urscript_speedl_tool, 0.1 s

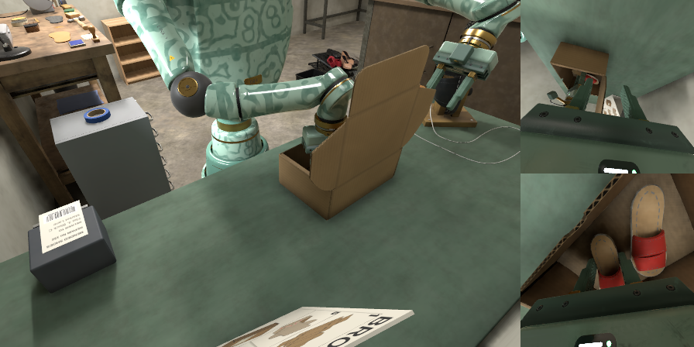R 136 470 584, -1 100 0, 99 1 12, 41. L 399 323 649, -50 79 -36, 60 1 -80, 51. Base. Camera 502, -3 63 78, 100 5 0

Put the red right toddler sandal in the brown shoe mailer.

speedl(in_tool([0.008, -0.005, 0.036, 0.04, 0.04, 0.00]), a=5) # right
rq_move(136) # right
speedl(in_tool([0.000, 0.000, 0.000, 0.00, 0.00, 0.00]), a=5) # left
rq_move(138) # left
set_base([0.000, 0.000, 0.00])
